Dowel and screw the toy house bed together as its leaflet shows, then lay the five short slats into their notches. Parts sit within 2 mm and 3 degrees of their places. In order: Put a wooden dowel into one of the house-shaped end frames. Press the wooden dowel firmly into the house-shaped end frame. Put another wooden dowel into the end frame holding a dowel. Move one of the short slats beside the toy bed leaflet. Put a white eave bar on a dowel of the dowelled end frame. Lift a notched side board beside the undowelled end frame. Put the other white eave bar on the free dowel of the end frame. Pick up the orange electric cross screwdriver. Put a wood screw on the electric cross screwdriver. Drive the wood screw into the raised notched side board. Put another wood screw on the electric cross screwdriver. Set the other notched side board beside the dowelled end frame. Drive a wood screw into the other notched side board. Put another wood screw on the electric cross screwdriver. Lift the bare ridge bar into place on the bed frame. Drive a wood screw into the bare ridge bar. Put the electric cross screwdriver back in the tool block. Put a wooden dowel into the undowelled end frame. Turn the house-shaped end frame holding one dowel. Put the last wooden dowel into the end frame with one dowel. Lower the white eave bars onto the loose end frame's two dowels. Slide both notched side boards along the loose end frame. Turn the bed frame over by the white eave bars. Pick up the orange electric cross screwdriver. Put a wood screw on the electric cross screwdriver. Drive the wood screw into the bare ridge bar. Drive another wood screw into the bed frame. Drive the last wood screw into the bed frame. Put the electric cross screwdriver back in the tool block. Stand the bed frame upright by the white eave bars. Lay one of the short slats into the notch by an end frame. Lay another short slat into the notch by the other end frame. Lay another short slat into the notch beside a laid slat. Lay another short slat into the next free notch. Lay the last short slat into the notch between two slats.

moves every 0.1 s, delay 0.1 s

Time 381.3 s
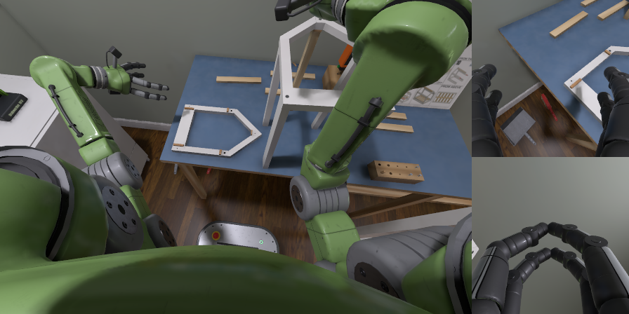C564 R533522355474499597478403493000t519491646i518504646m482507646r482494646e553598276 L429615384561558555567500426126t519573647i518427646m482427646r482573647e432595287

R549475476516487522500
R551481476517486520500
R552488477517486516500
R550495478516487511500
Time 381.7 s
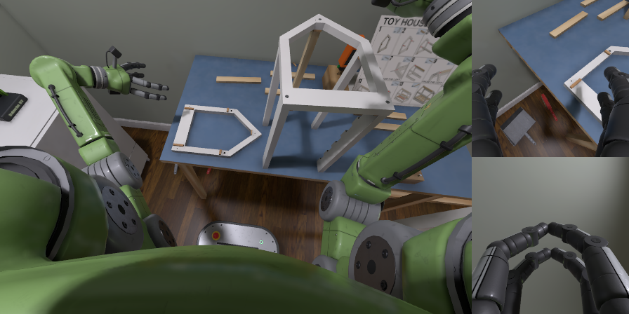C564 R550512346462471588509404473000t519491646i518504646m482507646r482494646e566604272 L428615384561558555567500426126t519573647i518427646m482427646r482573647e432596287

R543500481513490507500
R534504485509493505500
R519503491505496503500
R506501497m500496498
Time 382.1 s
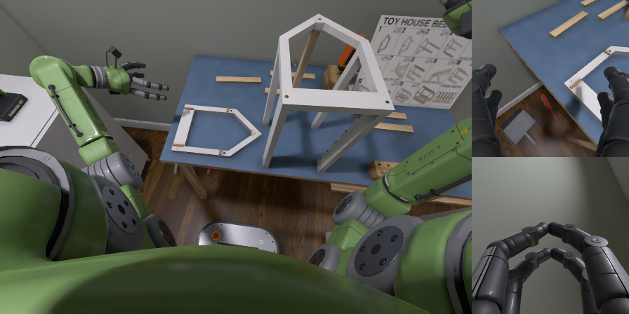C564 R568511337454452575526412459000t519491646i518504646m482507646r482494646e575611267 L428615384561558555567500426126t519573647i518427646m482427646r482573647e432596287

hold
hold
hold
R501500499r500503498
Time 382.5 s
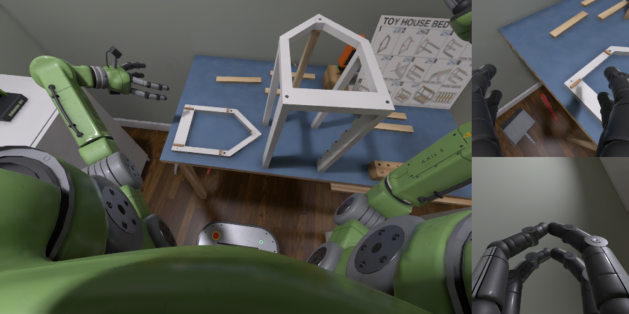C564 R570511337454450573527413458000t519491646i518504646m482507646r482494646e576612266 L428615384561558555567500426126t519573647i518427646m482427646r482573647e432596287

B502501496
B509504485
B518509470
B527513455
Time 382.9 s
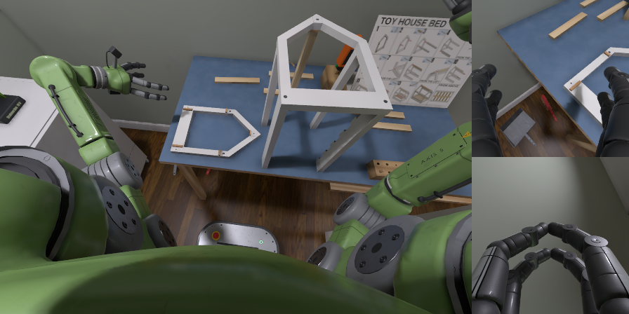C564 R570511337454450573527414458000t519491646i518504646m482506646r482494646e576612268 L428614385560557555567501426126t519573647i518427646m482427646r482573647e432596291

B535517443
Rm500497499 B540519435
B542519431
Ri500497498 B542518431
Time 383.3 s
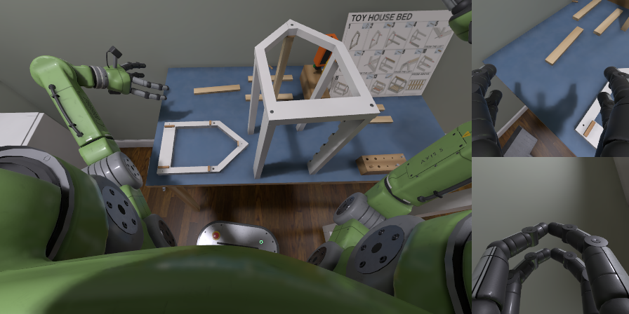C564 R570511337454450573527413458000t519491646i518504646m482506646r482493646e576612267 L429615384561558555567500426126t519573647i518427646m482427646r482573647e432596287

B539518435
B534516443
Rt500502499 B528513454
B519509468
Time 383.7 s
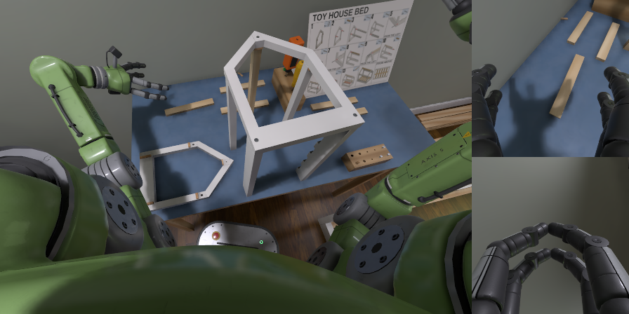C564 R570511336454450573527413458000t519491646i518504646m482507646r482494646e576611266 L429615384561558555567500426126t519573647i518427646m482427646r482573647e433595288

B509504484
hold
hold
hold
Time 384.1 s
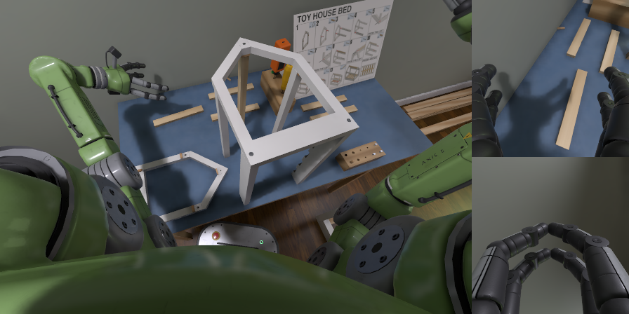C564 R570511336454450573527413458000t519491646i518504646m482507646r482494646e576611265 L428615383561558555567500426126t519573647i518427646m482427646r482573647e432595285

hold
hold
hold
hold
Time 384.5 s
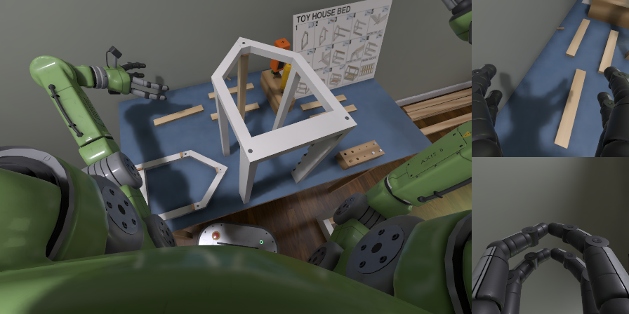C564 R570511337454450573527413458000t519491646i518504646m482507646r482494646e576612266 L428615384561558555567500426126t519573647i518427646m482427646r482573647e432596287

hold
L514502503500501501500
L529506510499503502500
L543508514498505503500
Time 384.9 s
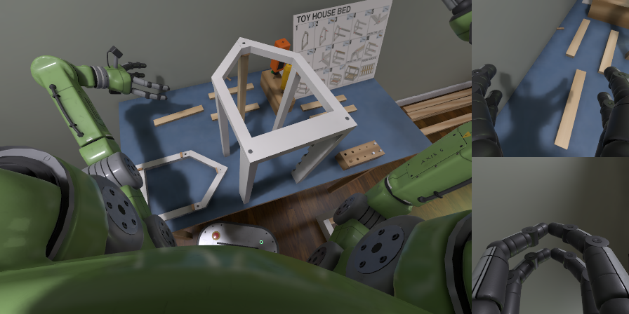C564 R570511337454450573527413458000t519491646i518504646m482507646r482494646e576612267 L431615385561558555567501425126t519573647i518427646m482427646r482573647e433596287

R501500500 L551507516498506504500
L555506517498507504500
L556505517498507505500
L557506517498508505500
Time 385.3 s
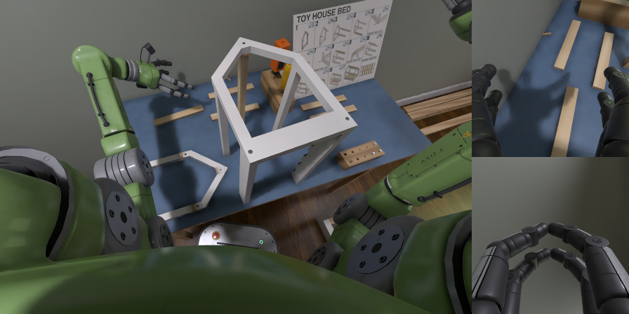C564 R570511337454450573527413458000t519491646i518504646m482507646r482494646e576612266 L451619391562563547560501420126t519573647i518427646m482427646r482573647e439596292

L557506517498509506500
L556506518497510507500
L556508518496512508500
L553511518496514509500
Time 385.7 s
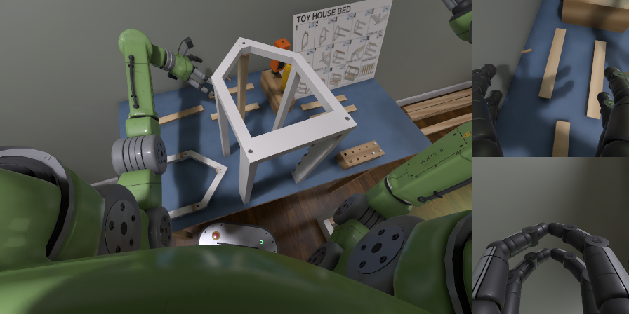C564 R570511337454450573527413458000t519491646i518504646m482507646r482494646e576612266 L479623400561572534546503411126t519573647i518427646m482427646r482573647e450592306

L549515519496515509500
Re500500500 L539520518495515510500e522481542
L528523515496513509500
L517522511498508506500
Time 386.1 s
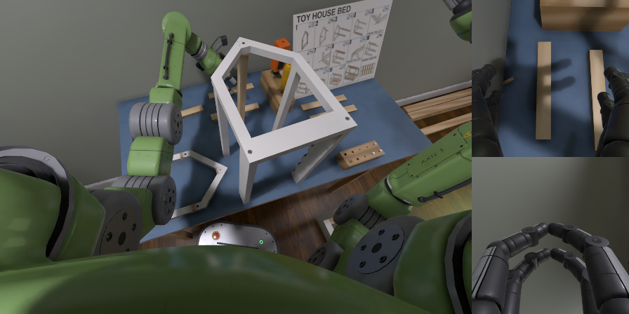C564 R570511337454450573527413458000t519491646i518504646m482507646r482494646e575611266 L497629407557581516527501404126t519573647i518427646m482427646r482573647e457585319

L509518508
L503511503
L499503500501500500500
hold
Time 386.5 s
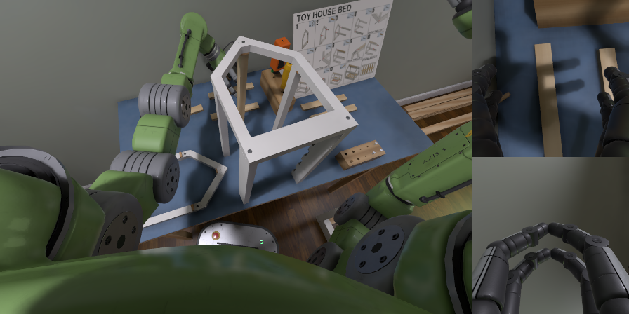C564 R570510336454450573527413458000t519491646i518504646m482507646r482494646e576611266 L502637410553584510519500402126t519573647i518427646m482427646r482573647e461581326

hold
Rr500504499
hold
Ri500496499
Rm500496498 L499499499
hold
Ri500496498
hold
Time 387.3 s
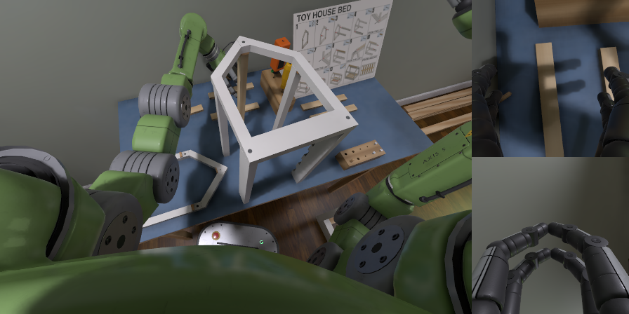C564 R570510336454450573527413458000t519491646i518504646m482507646r482494646e576611266 L502637410553584511519500402126t519573647i518427646m482427646r482573647e461582327

hold
L504508501
L508515504
L506516505
L502513504
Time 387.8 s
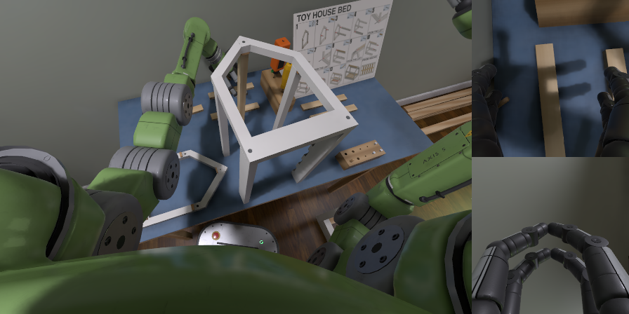C564 R570510336454450573527413458000t519491646i518504646m482507646r482494646e576611266 L504641412553584510519500402126t519573647i518427646m482427646r482573647e462582328

L500511502500500500500
L500508500
L499506499
L499504499
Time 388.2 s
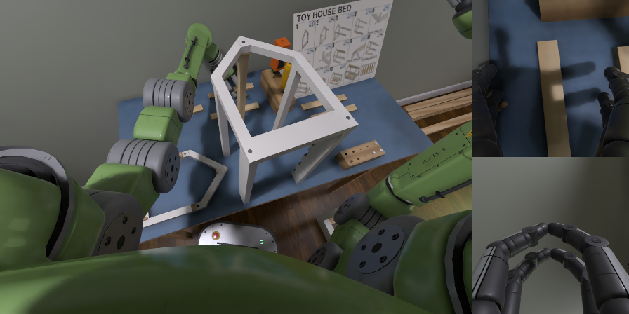C564 R570510336454450573527413458000t519491646i518504646m482507646r482494646e576611266 L505646413553584510519500402126t519573647i518427646m482427646r482573647e462582330

L497501499
L496500498
L495500497
Rr500503498 L494499496
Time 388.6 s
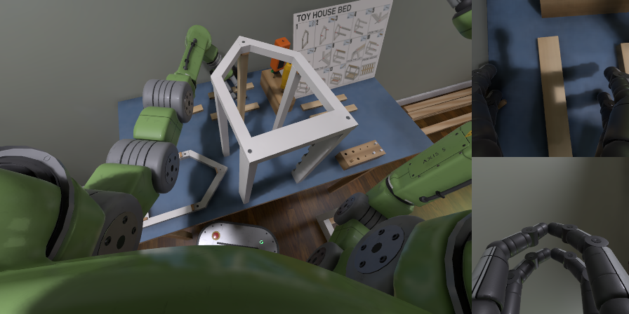C564 R570510336454450573527413458000t519491646i518504646m482507646r482494646e576611266 L504648413553584510519500402126t519573647i518427646m482427646r482573647e462582330

L494498496
Rm500497498 L494499495
Rm500497499 L494499495
L494499495
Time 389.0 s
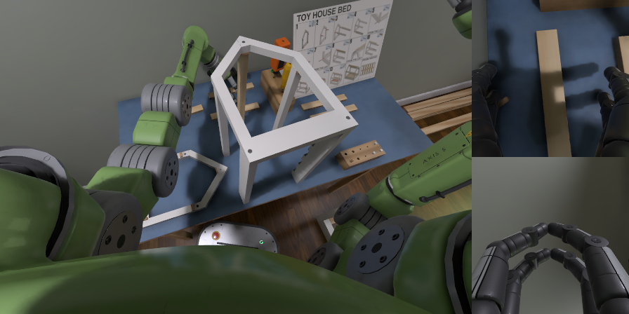C564 R570510336454450573527413458000t519491646i518504646m482507645r482494645e576611266 L501647411553584510519500402126t519573647i518427646m482427646r482573647e460584328

Rm500497499 L494499495
L494499495
L494499495
L494499495
